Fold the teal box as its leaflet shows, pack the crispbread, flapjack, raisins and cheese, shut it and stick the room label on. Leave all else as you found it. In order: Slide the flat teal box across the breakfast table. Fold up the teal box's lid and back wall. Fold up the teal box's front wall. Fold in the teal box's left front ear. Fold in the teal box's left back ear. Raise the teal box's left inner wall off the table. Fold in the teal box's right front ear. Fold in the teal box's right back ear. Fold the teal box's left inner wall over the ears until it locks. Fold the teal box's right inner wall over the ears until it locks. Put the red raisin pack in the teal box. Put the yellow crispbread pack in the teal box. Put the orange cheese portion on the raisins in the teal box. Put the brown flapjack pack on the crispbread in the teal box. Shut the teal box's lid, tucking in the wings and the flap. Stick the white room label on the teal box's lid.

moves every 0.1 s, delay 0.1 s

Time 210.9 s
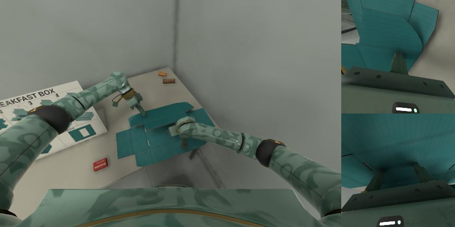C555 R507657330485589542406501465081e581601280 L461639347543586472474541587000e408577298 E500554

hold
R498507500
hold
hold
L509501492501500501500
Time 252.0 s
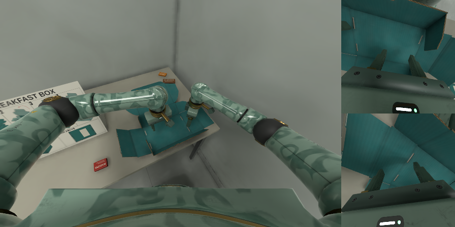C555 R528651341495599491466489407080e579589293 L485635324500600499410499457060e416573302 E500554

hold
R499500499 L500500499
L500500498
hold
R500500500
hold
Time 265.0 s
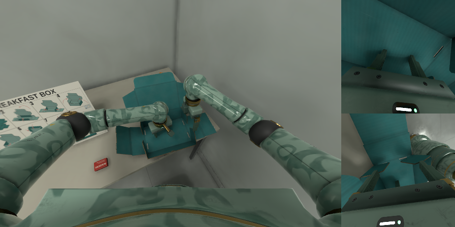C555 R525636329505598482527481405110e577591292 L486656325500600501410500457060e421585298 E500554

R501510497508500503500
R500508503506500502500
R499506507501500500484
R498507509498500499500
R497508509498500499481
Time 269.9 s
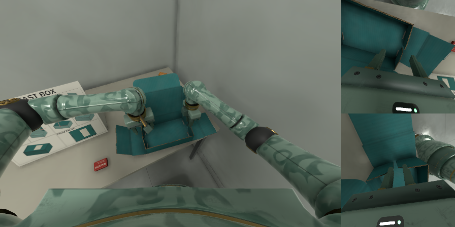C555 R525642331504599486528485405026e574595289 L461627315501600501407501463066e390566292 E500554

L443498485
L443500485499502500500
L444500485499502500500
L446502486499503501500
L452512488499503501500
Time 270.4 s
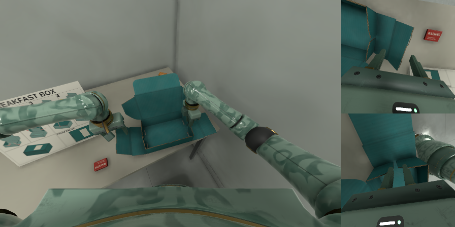C555 R525642331504599486527485405026e574595289 L432626307501600500405501468066e369559268 E500554

L462524491
L477539495500502500500
L492547498500502500500
L506534502500502501500
L515512505500501501500
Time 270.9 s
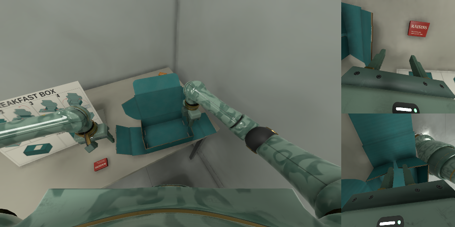C555 R525642331504599486528485405026e574595289 L419643304500600499404500472066e367562262 E500554

R500507500 L521489507500501500500
L525476508
L528471509
L531472510
L533476510
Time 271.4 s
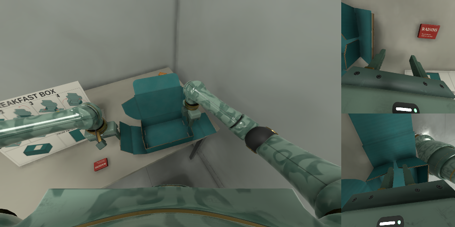C555 R525642331505599486528485405026e574595289 L431635307500600500404500473066e372563271 E500554

L535479511
L536483511
L538486512
L539490512
L537493512
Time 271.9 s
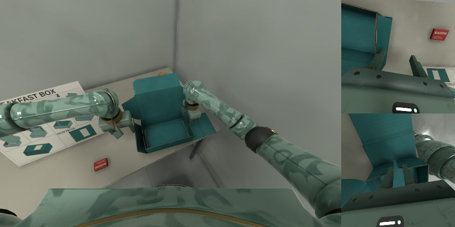C555 R525642331505599486528485405026e574595289 L449625313500600500404500473066e384564287 E500554

L524496508
hold
R500507499 L501501501
hold
hold
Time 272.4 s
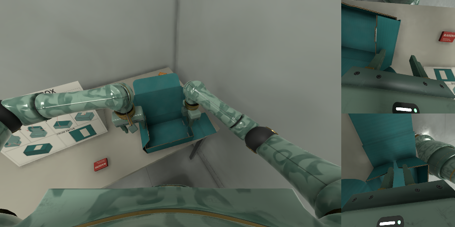C555 R525642331505599486528485405026e574595289 L458624315500600500404500473066e389564292 E500554

hold
L509500505
L518500509
L521505509
L518512507500499500504
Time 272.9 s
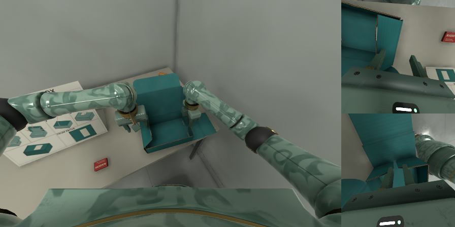C555 R525642331505599486528485405026e574595289 L461624317500600500404500473066e392564294 E500554

L513518504
L509519503500500499505
L507521502
L507523502
L506523502
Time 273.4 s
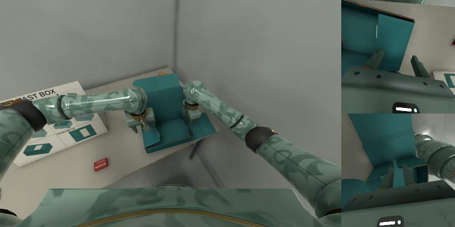C555 R525642331504599486528485405026e574595289 L468632319501600500404500472075e399570296 E500554

L504522502501500500497
L501522503504500501500
L498521505508500503488
L495519507511500504500
L494518507513500504485
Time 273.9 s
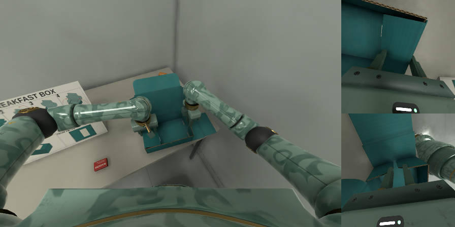C555 R525642331505599486528485405026e574595289 L469644321498600507404500472060e402578294 E500554

L492515507515500504500
L492513507516500504485
L491510507516500505500
L491509506515500505486
L492505503510500503500
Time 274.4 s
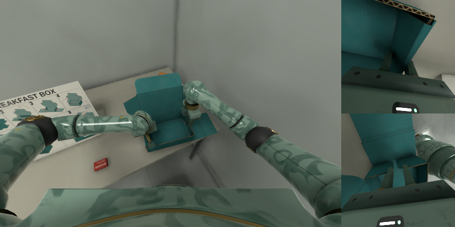C555 R525642331504599486528485405026e574595289 L465650324491594533404501473026e400582290 E500554

R500501501 L501501500497500500500
hold
hold
L500501499500499502496
hold
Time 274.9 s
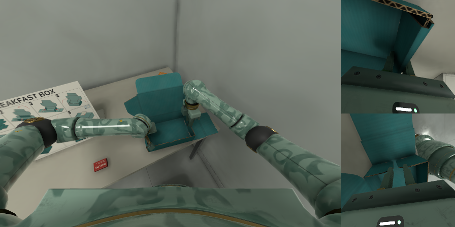C555 R525641331505599486527485405027e574594289 L465650324492594534404502473021e400582290 E500554

hold
L497502500501500502505
L496504501503500503500
L494505502504500504500
L493506503503500505490
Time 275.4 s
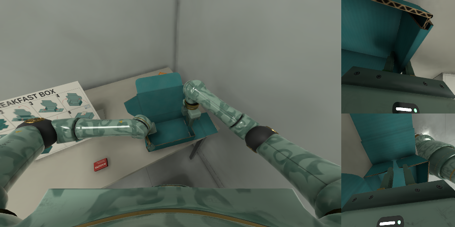C555 R525641331505599486527485405027e574594289 L465650324492593536404502474020e400582290 E500554

L493507503502499504500
L494507503501499504492
L496507502500499503493
L497506502500499502495
R500502500 L498506502500499501495
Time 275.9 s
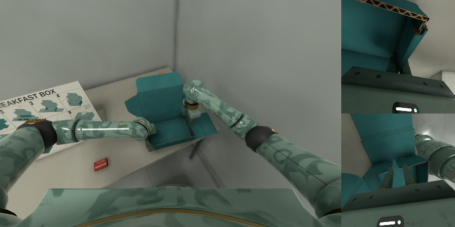C555 R525641331505599486527485405027e574594290 L464650324489591539403500474009e400583290 E500554

L498506502500499501495
hold
L497508502
L497511502
hold
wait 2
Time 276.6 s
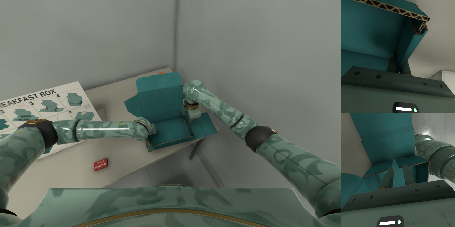C555 R525641331505599486527486405027e573595290 L464650325489591539403500474009e400583290 E500554

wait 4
L497510502
hold
hold
L497510502500499501510
L497510501500499501504
L498504502
hold
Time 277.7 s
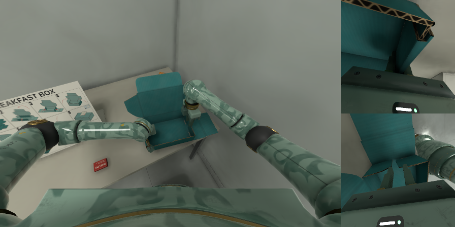C555 R525641331505599486527485405027e574594289 L463653324488591539403499474013e401584289 E500554

L498501500500499500500
L498504500
L498505499
hold
hold
